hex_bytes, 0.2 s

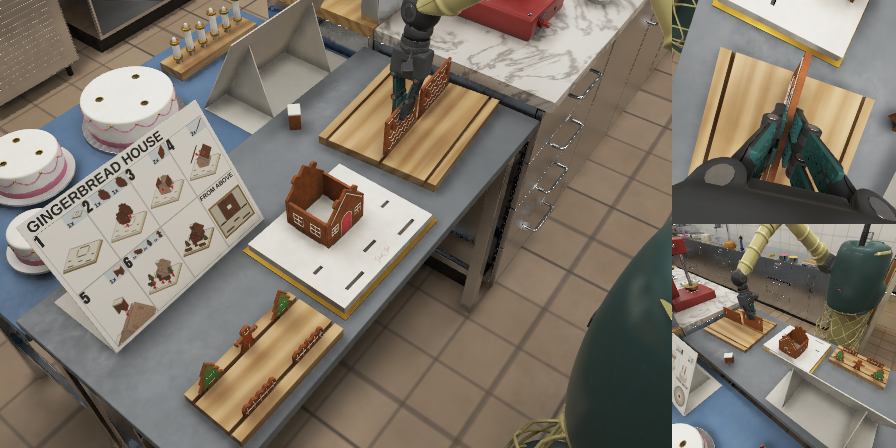R 141 961 1180, -12 97 -21, -85 1 52, 7. Camera 1082, -1 76 65, 100 1 0

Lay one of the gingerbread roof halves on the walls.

8D77FD62C8BE7F0643ED7
